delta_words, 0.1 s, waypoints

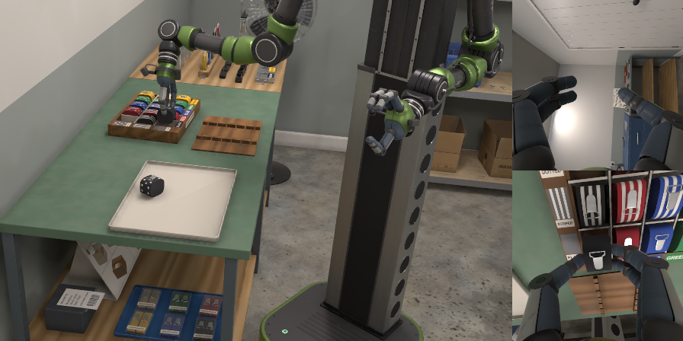R -238 753 1947, 1 100 2, 14 -2 99, 33, tips 0 -25 145, 12 25 146, -12 26 146. L 280 496 1269, -68 -16 -71, -3 98 -20, 55, tips 0 37 135, 12 -35 135, -12 -36 136. Base. Camera 845, 3 44 90, 100 -7 0

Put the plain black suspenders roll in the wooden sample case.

R down 18 near 1 ccw 1 close 15t500509498i500493498m500492498 L right 0 tipaway 0 close 1t500500500i500500500m500500500 B501500500
